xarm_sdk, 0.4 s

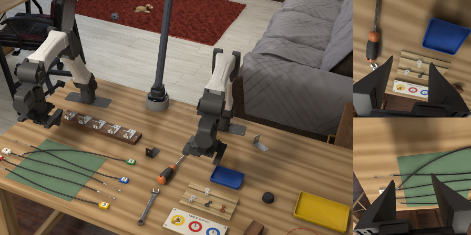R 398 -295 124, -9 1 -100, 5 100 1, 75. L 396 295 111, 2 -6 -100, 9 99 -5, 75. Camera 1600 467 1153, -79 -19 -59, -26 96 5
right.set_servo_cartesian([397.6, -294.7, 123.9, 179.6, -4.9, 177.2])
right.set_gripper_position(850)
left.set_servo_cartesian([395.8, 295.2, 110.7, -176.9, 1.7, 174.9])
left.set_gripper_position(850)

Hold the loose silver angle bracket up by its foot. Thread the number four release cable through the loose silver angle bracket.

right.set_servo_cartesian([397.6, -294.0, 123.0, 180.3, -4.9, 175.3])
right.set_gripper_position(737)
left.set_servo_cartesian([394.6, 300.9, 109.4, -176.9, 1.5, 175.7])
left.set_gripper_position(805)
